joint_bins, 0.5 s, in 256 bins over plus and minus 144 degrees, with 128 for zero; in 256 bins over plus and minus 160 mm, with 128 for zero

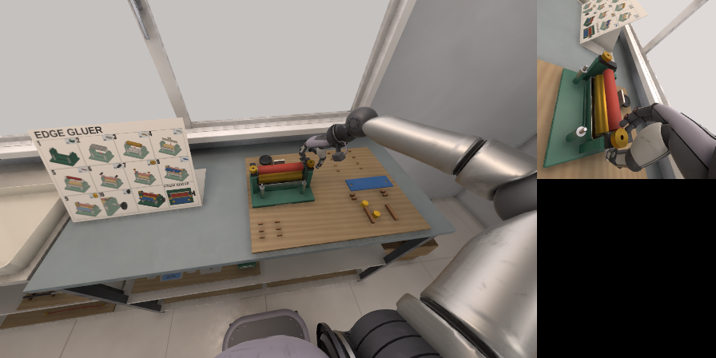R joints 137 58 40 95 -55 -47 -22, 534 -216 922, -1 -1 -100, 75 66 -2, 35, tips 13 16 104, 21 63 105, 6 63 105, -8 34 55. Torso joints 659. Base. Head -8 49. Camera 128 -14 1330, 65 -10 -75, -15 -99 0

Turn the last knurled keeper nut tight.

111 111 139 95 142 89 71 80 128 134 128 127 122 128 128 122 128 128 128 128 128 128 128 128 128 128
